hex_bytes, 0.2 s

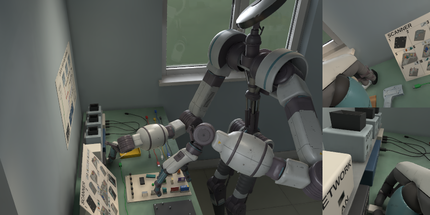R -306 1168 1451, -43 90 -3, -4 2 100, 1, tips 23 42 133, 27 71 136, 9 56 79. L 55 859 911, 0 100 0, 89 0 46, 119, tips 21 14 152, 30 -130 154, 6 -130 154. Base. Camera 1911, 0 49 87, 100 -1 0

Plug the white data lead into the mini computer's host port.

7D28087EA800800800FFF7E179D8387E786E84E800800800800800800800800800000800800800800800800800800800800800800
